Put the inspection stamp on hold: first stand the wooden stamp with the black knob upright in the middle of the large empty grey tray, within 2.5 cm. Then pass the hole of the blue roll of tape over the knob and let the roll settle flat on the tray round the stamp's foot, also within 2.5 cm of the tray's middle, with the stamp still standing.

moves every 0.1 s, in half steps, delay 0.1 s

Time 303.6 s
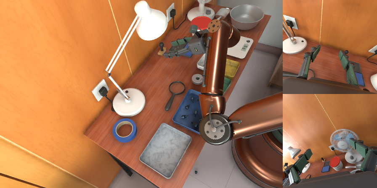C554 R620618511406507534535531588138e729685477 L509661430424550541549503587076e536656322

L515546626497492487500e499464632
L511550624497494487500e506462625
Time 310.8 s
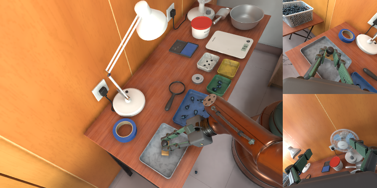C554 R620617511406507534534531589138e729685477 L493688321422563500499500600027e561587258

hold
L500506500
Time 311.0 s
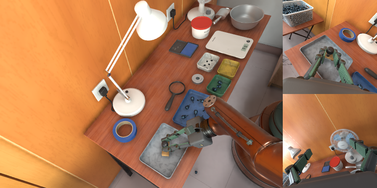C554 R620617511406507534534531589138e729685477 L493690321422563500499500600027e560589258

hold
hold
L500500500500500500519
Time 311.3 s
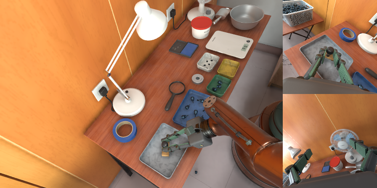C554 R620617511406507534534531589138e729685477 L493690321422563500499500600027e560589258

hold
hold
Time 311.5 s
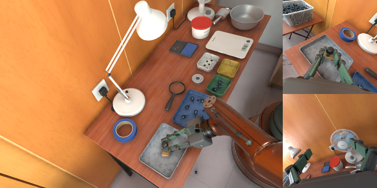C554 R620617511406507534534531589138e729685477 L493690321422563500499500600030e560589258

L500500500
hold
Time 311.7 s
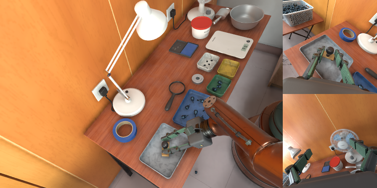C554 R620617511406507534534531589138e729685477 L493690321422563500499500600045e560589258

hold
L503488500500500500510
L504468499
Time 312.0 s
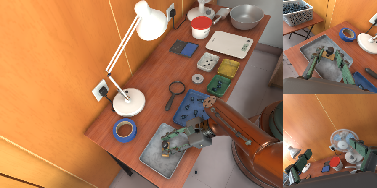C554 R620617511406507534534531589138e729685477 L493690321422563500499500600046e560589259

L500442503500502500523
L491422508
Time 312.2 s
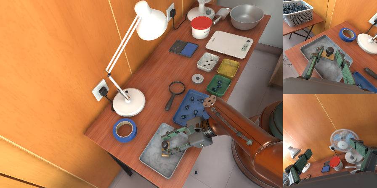C554 R620617511406507534534531589138e729685477 L494688321422563500499500600053e561588258

L468426521499510498532
L435452536499522496500
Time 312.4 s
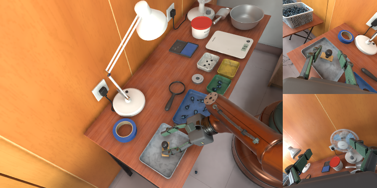C554 R620617511406507534534531589138e729685477 L493683321422563500500500600069e564584257

L409486548498534494540
L395512553499542493533
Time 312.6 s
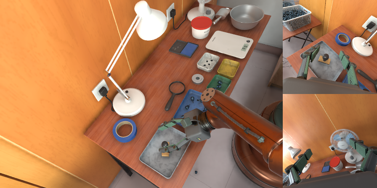C554 R621617511406507534534531589138e729685477 L489677324423564503504501600084e565582257

L393528554499546493540
L395536553499546493537
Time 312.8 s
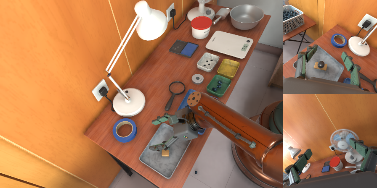C554 R620617511406507534534531589138e729685477 L480678328425566511516501599101e563584258

L400538550499544493500
L411538547499540493500e453552528
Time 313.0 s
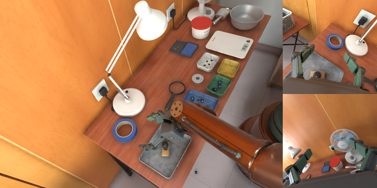C554 R620617511406507534534531589138e729685477 L472681333429568520529501596119e560588259

L422536542500536494500e454548533
L435534536500532497500e460548530
